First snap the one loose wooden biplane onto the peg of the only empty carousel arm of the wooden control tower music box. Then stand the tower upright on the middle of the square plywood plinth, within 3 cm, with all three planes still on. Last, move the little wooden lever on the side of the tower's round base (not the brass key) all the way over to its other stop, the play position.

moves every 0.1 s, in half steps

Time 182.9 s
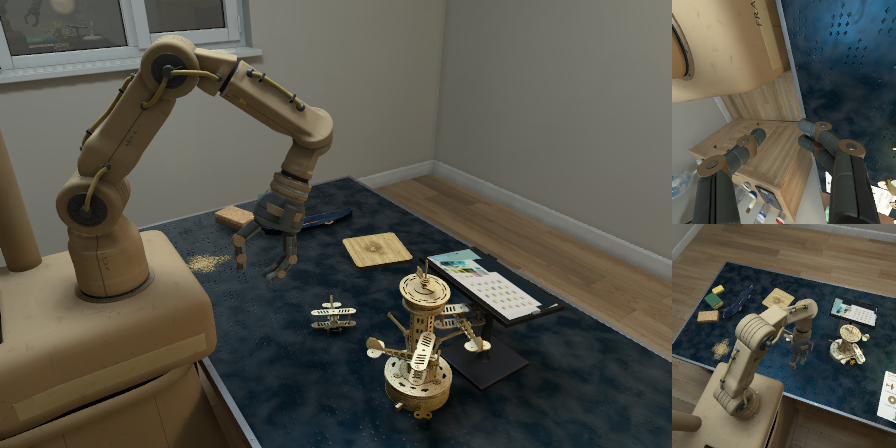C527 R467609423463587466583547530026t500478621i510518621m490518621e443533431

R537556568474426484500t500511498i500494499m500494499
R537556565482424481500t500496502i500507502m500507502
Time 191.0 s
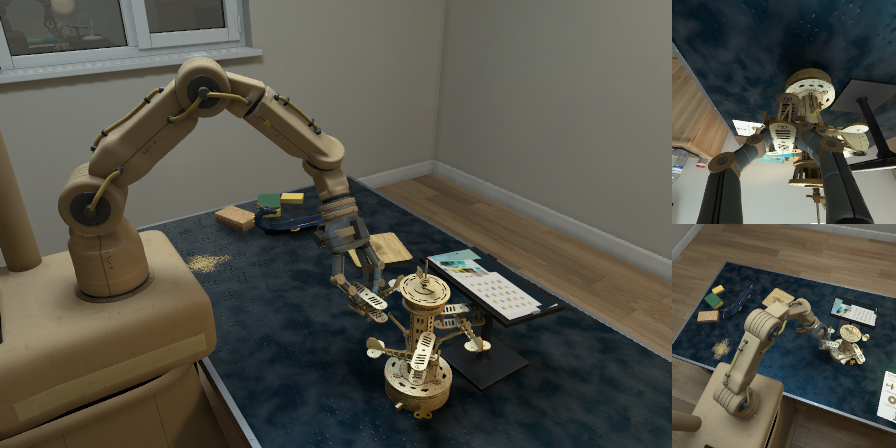C527 R508621422526585455577509563013t500484622i510504622m490517623e451541437

R500502500497502500500
R502504504492504500500
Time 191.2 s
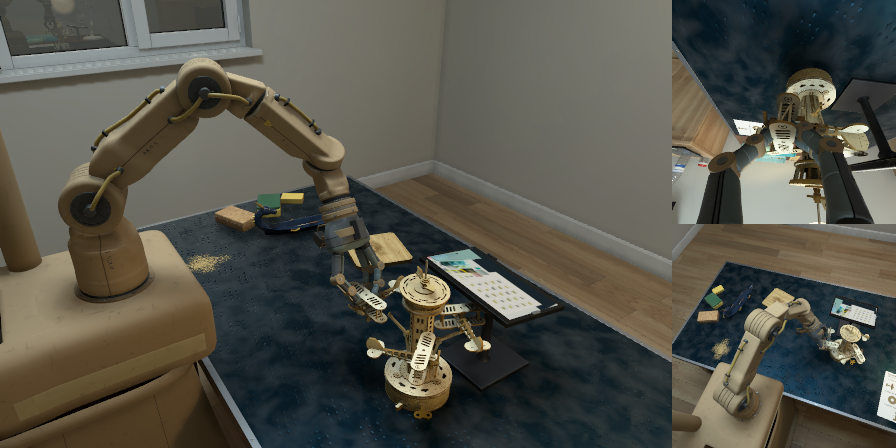C527 R507621422526585453578510562013t500484622i510504622m490517623e451541437

R502508507483506500500
R502514510472510495500
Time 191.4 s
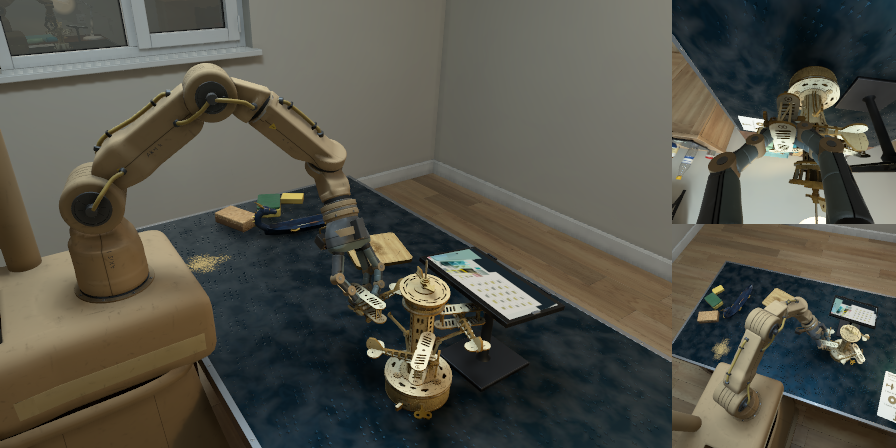C527 R508622423525581446579515559013t500484622i510504622m490516623e452544439

R502518516463510487500
R500520517460506478500
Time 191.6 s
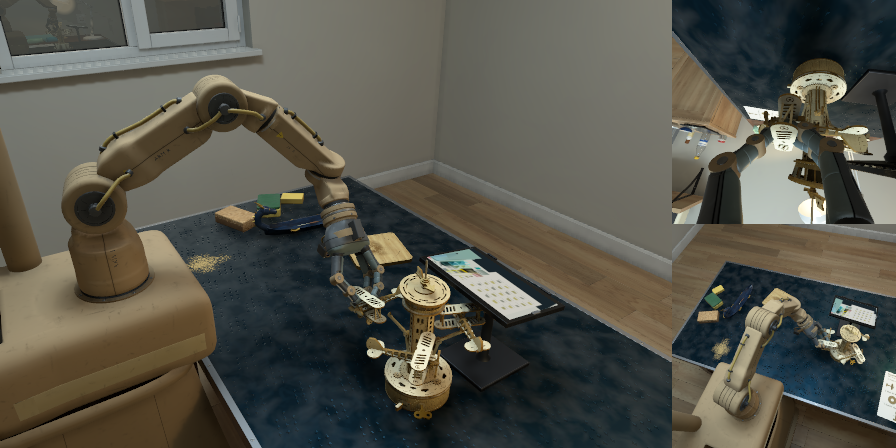C527 R508624425527570434583518553012t500484622i510505623m490515623e454549444

R500520514464502471500
R502518513469494465500
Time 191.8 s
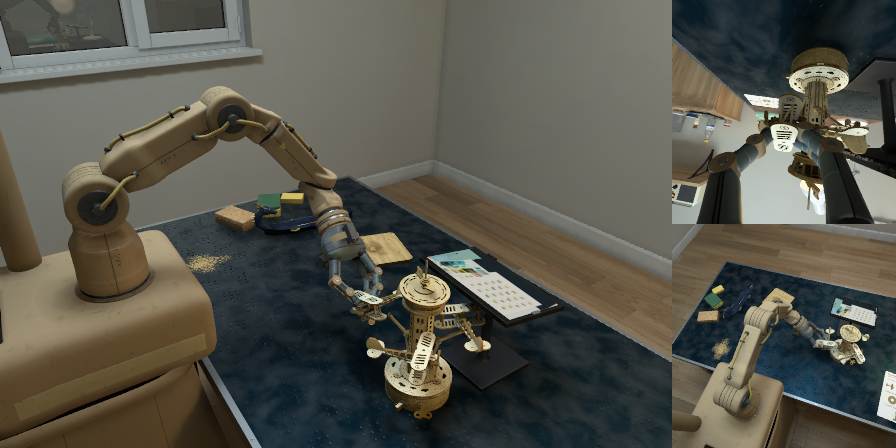C527 R508625426535557425585515551012t500484622i510505623m490515623e455554449

R502518510475486462500
R500518508482480461500
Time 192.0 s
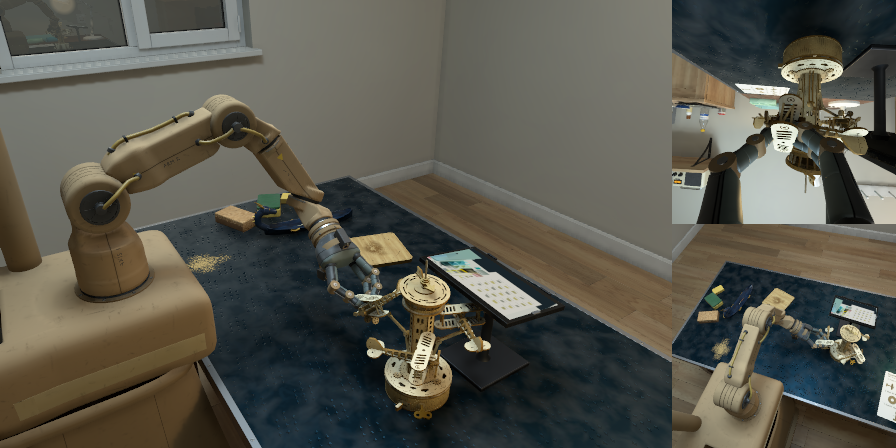C527 R508627427547544423583508555012t500484622i510505623m490515622e455558453

R500516506489478462500
R501514501498478468500
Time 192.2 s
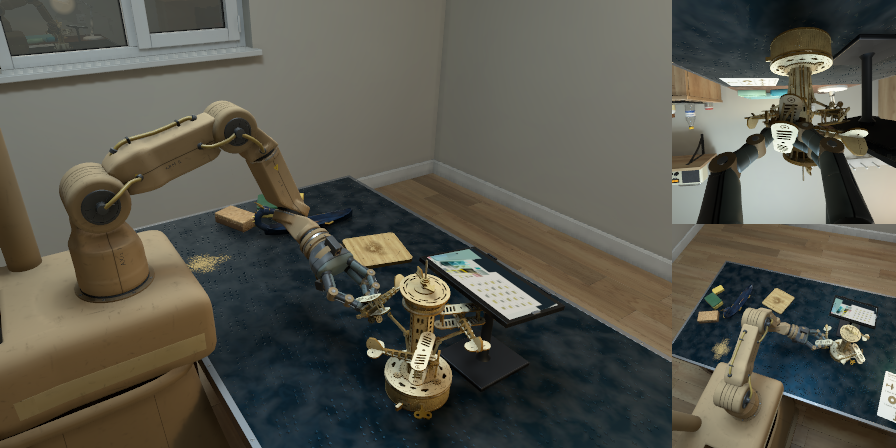C527 R508628428559534427578499562011t500484622i510505623m490514622e455561456

R504512498502478474500
R506508497504482482500
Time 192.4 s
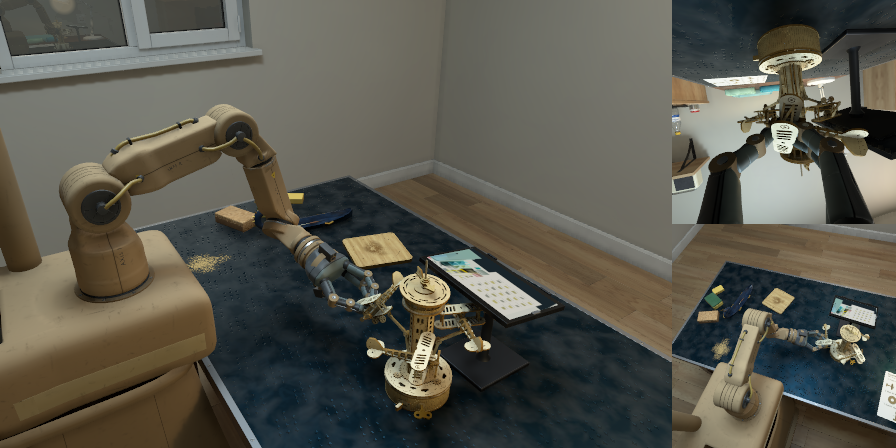C527 R509630428567529432573491568011t500484622i510505623m490514622e455563456

R507506496503488489500
R505504494
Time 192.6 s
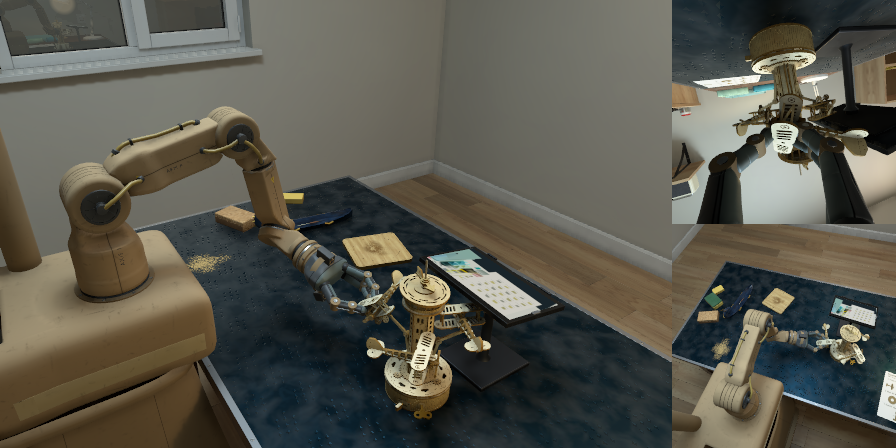C527 R510630428571527435570488571011t500484622i510505623m490514622e455564456

R504502493501500499500
hold
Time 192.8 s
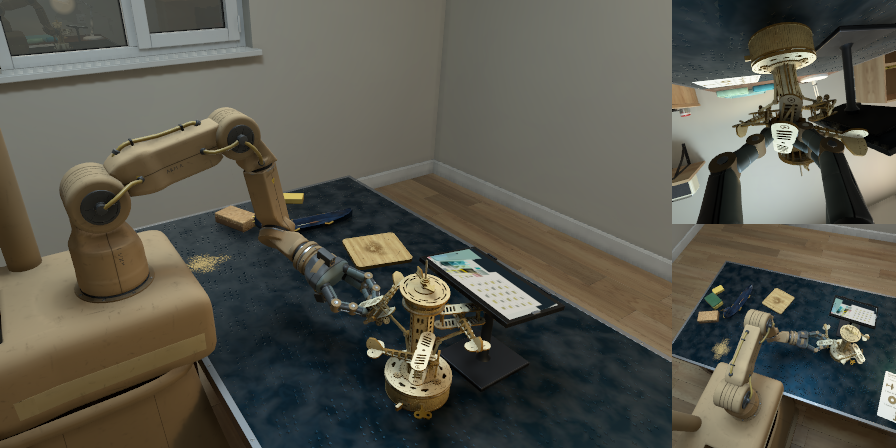C527 R510630427571527435570488571011t500484622i510505623m490514622e456564455

hold
hold
R504500496496498504500
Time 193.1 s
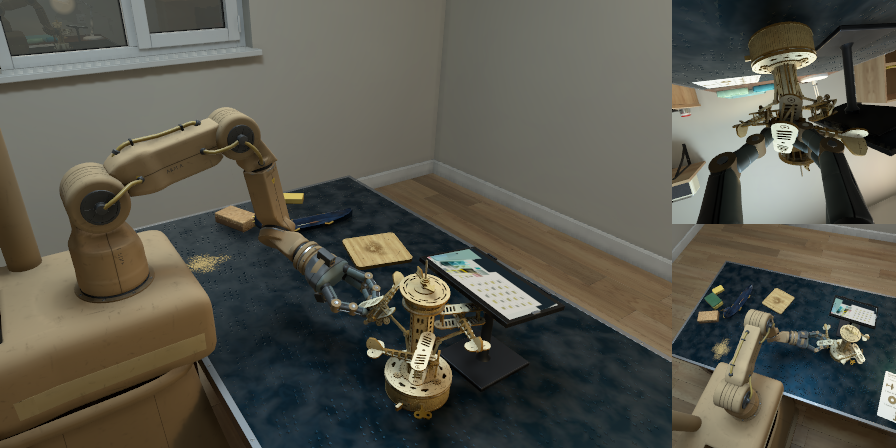C527 R510630427571527435570488570011t500484622i510505623m490514622e456564455

R505500491493496510500
R504500493495496509500
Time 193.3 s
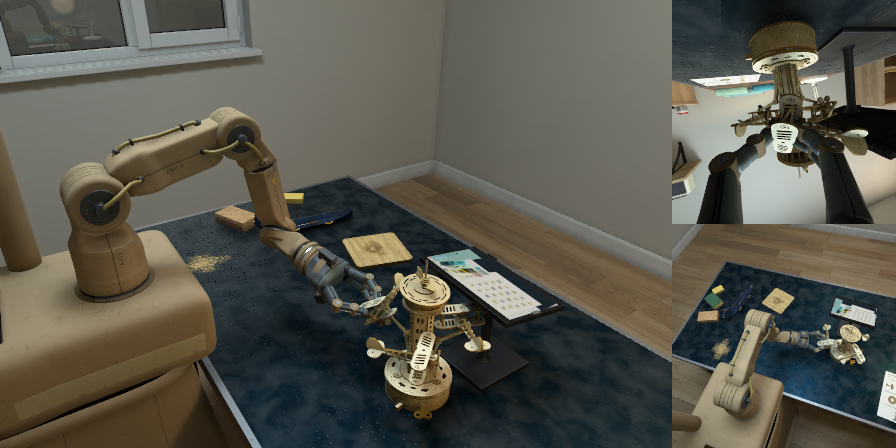C527 R510630426571528435569492572011t500484622i510505623m490514622e456564454

R504500496
R504500498500502500500
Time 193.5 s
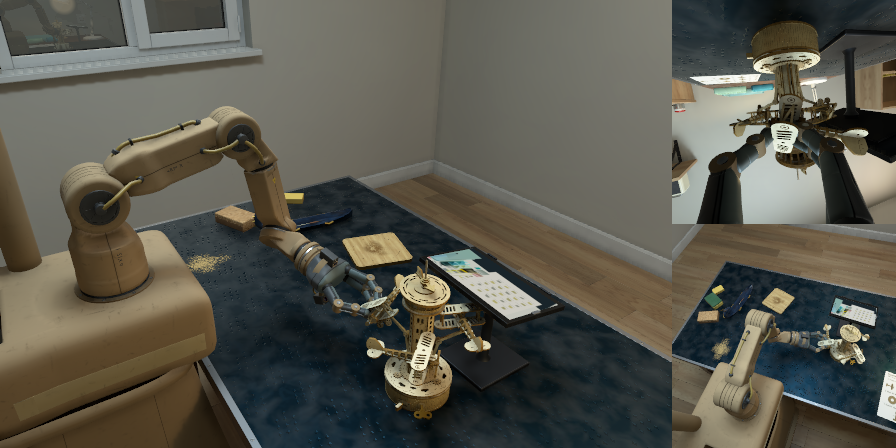C527 R511630426571528435569494573011t500484622i510505623m490514622e456563454

R503500500500504500500
R504500501497508503500
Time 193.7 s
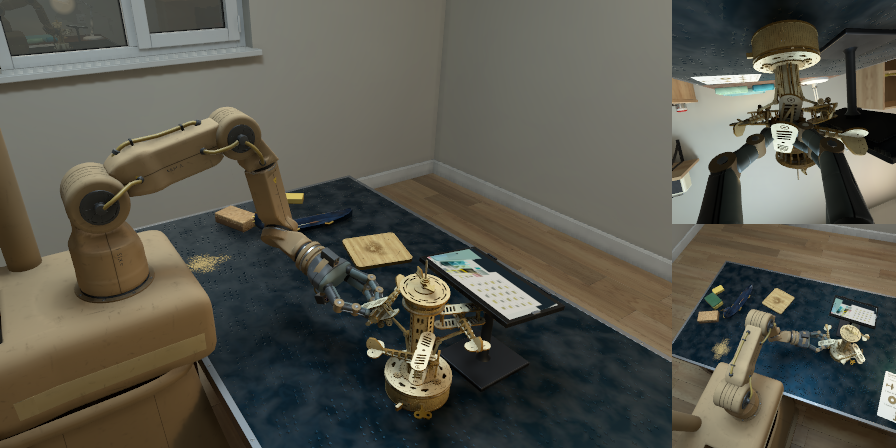C527 R511630426570528435569494572011t500484622i510505623m490514622e456564454

R506500503493510507500
R506498505492514512500
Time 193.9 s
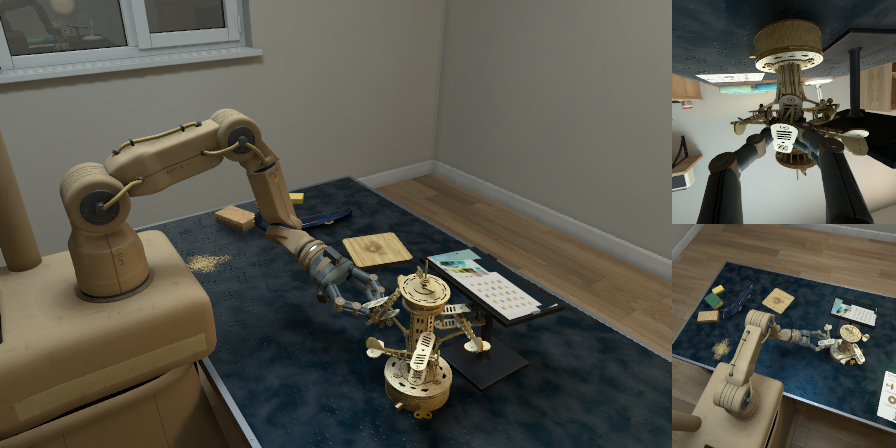C527 R511630426567528431573497569011t500484622i510505623m490514622e456565455

R507496507491516516500
R509496508489518517500
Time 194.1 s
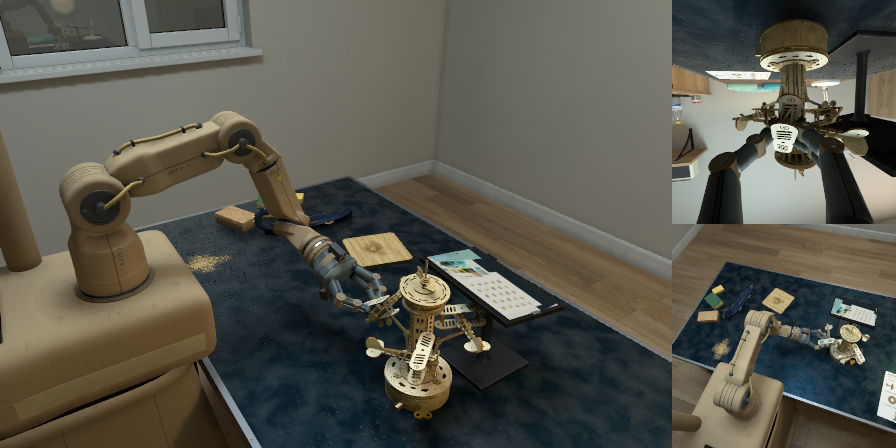C527 R512629427560529426577504564011t500484622i510505623m490514622e456566456

R509498508489518517500
R507498507489516514500
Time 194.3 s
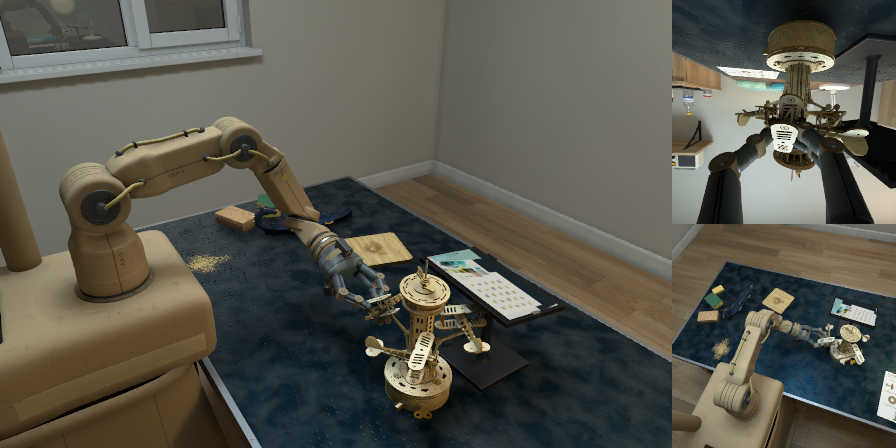C527 R512629428553530420581512558011t500484622i510505623m490514622e456569456

R507498504492512512500
R506498500499508510500
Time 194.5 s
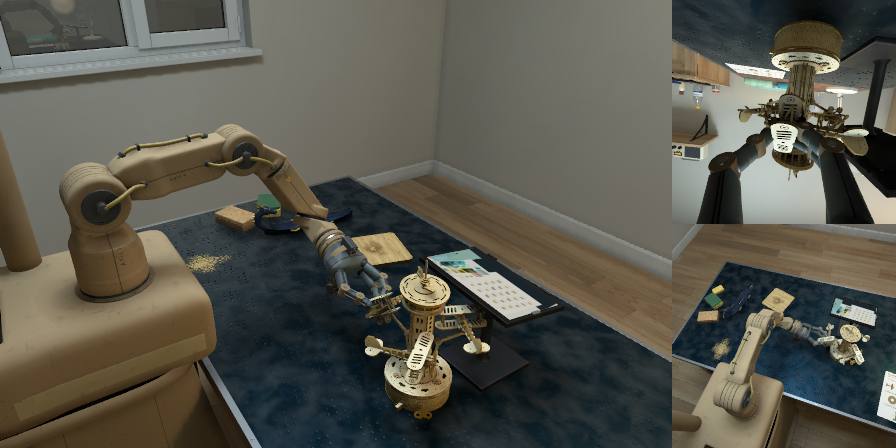C527 R513629429547529417583517553011t500484622i510505623m490514622e457572457

R506498497506504508500
R505496494514500511500
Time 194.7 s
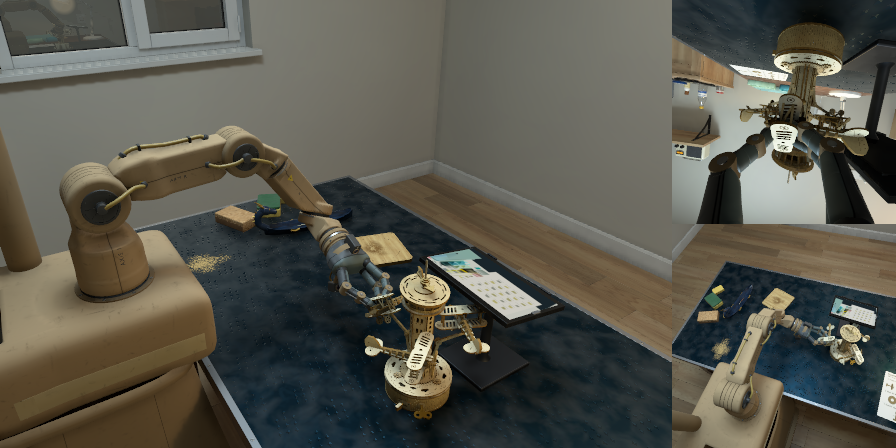C527 R513629429545532416583519552011t500484622i510505623m490514622e457572456

R507494493523500516500
R507492493530500520500m500496499
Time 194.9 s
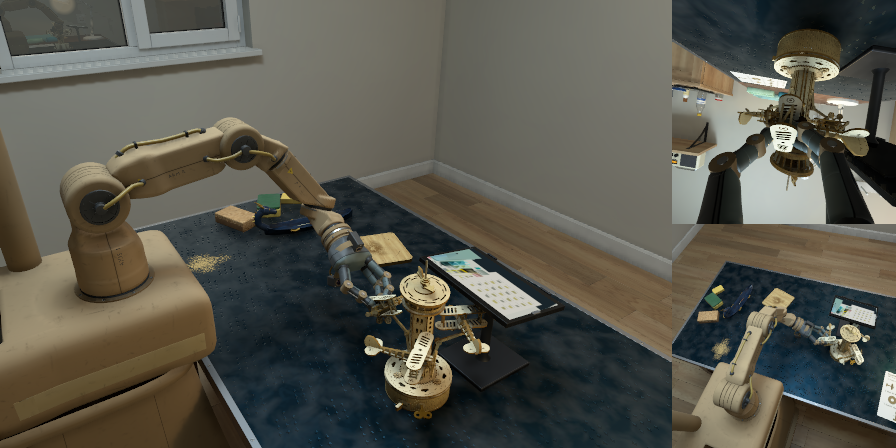C527 R514628428542542420582520554011t500484622i510505622m490514622e457567454

R507492490533500523500
R507492490535500525500
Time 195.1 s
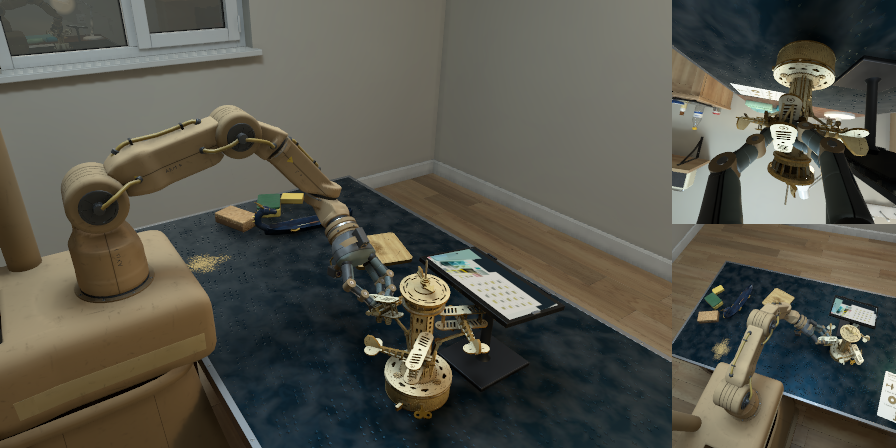C527 R514628428540552424581520556011t500484622i510505622m490514622e457561451

R507494490533500523500
R505496494522500515500
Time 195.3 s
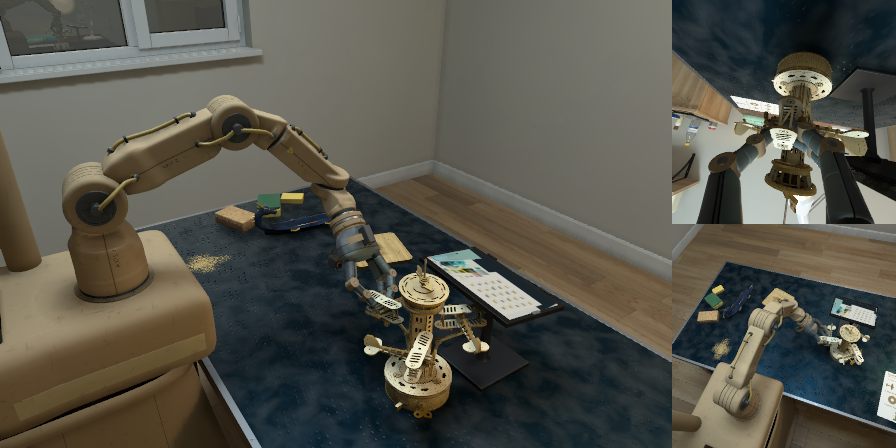C527 R515627427533567434579520559012t500484622i510505622m490514622e457557447

hold
hold
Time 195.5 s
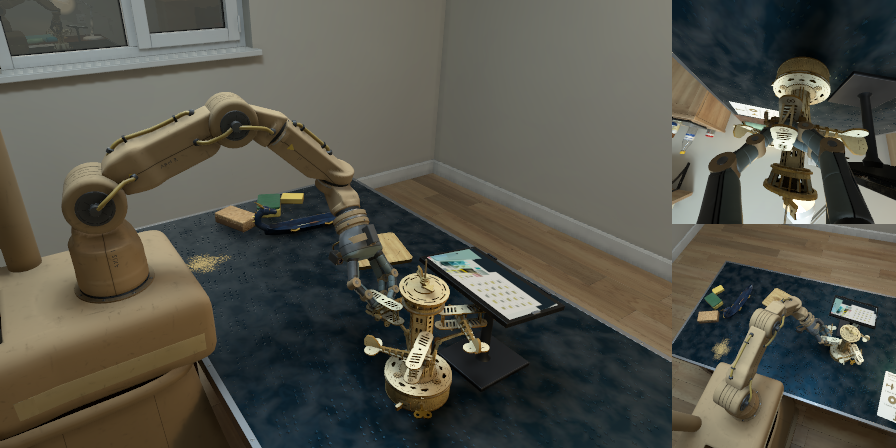C527 R515627427531570436578519559012t500484622i510505622m490514622e457556446

hold
R504498496512500508500t500504499i500499500m500497499
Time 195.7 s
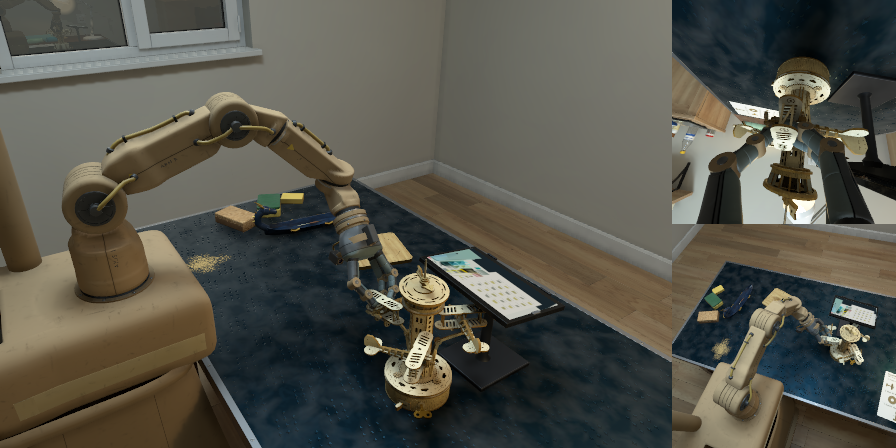C527 R515627427531570436578519559012t500484622i510505622m490514622e457556446

R505494494523502516500t500503499m500498499
R504496496516502512500t500501500i500499500m500499500
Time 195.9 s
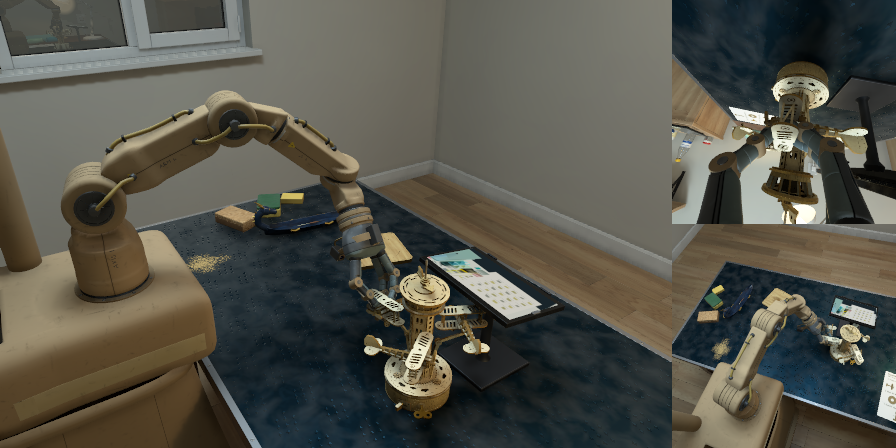C527 R515626426528575440578519560012t500484622i510505623m490515623e458555444

Rt500499500i500500499m500500499
Rt500498500i500501500m500501500
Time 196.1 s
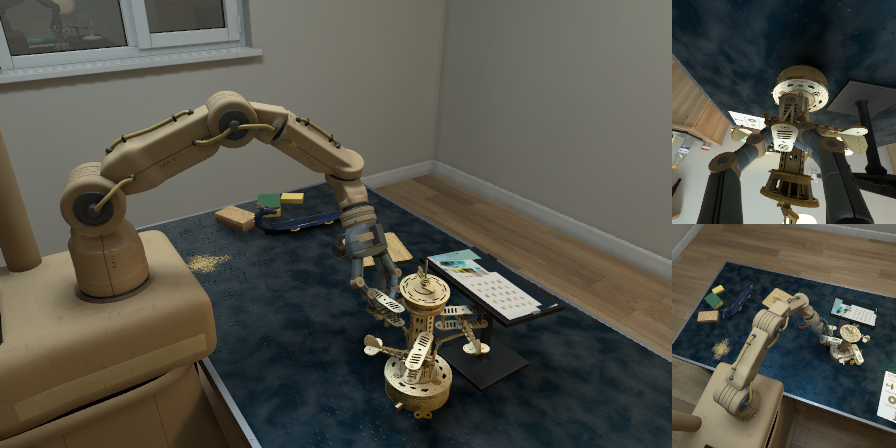C527 R515626426525579443577519561013t500483622i510505623m490515623e458555443

Rt500498500i500503500m500502500
Rt500497500i500503500m500503500
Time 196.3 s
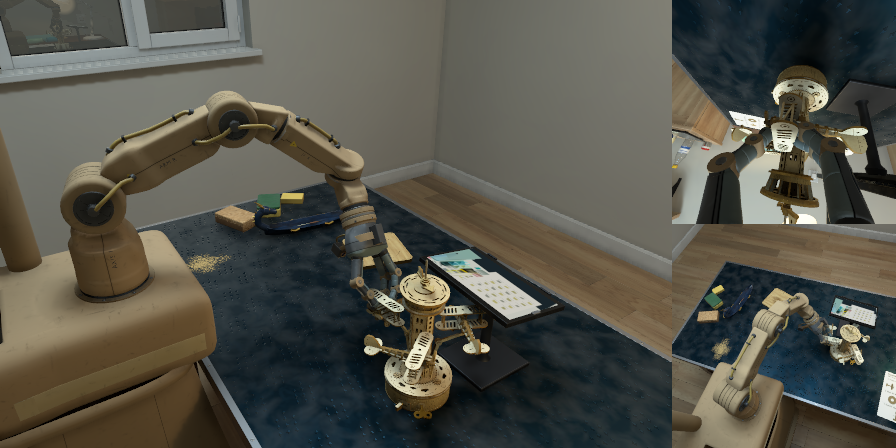C527 R515626426525579443577519561015t500482622i510506623m490516622e458555443

Rt500494500i500509500m500507500
Rt500489500i500519500m500514500
